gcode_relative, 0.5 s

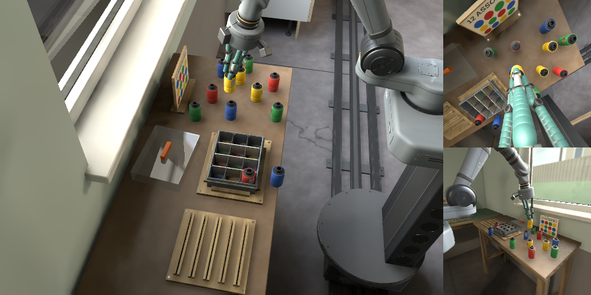R 619 -50 180, 20 -8 -98, 13 -99 11, 18. Base. Camera 473 953 1046, 11 -63 -77, -98 -18 1

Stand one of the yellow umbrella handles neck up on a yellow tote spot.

G91 G1 X-52.9 Y101.0 Z0.4 A0.6 B0.7 C0.0 S10.3
